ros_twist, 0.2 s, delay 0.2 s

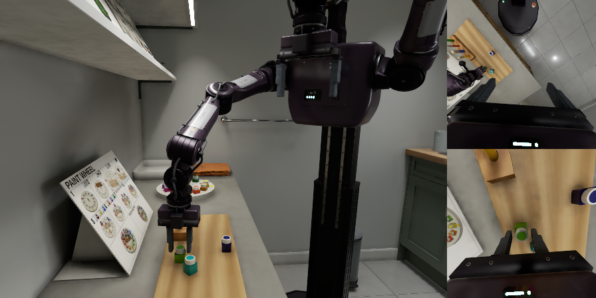R 609 -210 51, 1 1 -100, -59 81 0, 40. L 490 83 486, 0 0 -100, 0 100 0, 110. Base. Camera 1091 334 470, -77 -62 -18, -63 78 1

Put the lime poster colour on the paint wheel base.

right_twist: {linear: {x: 0.001, y: -0.004, z: -0.002}, angular: {x: 0.00, y: 0.00, z: 0.00}}
right_gripper: {position: 0.000}
left_twist: {linear: {x: 0.000, y: 0.000, z: 0.000}, angular: {x: 0.00, y: 0.00, z: 0.00}}
left_gripper: {position: 0.110}
cmd_vel: {linear: {x: 0.000, y: 0.000}, angular: {z: 0.00}}
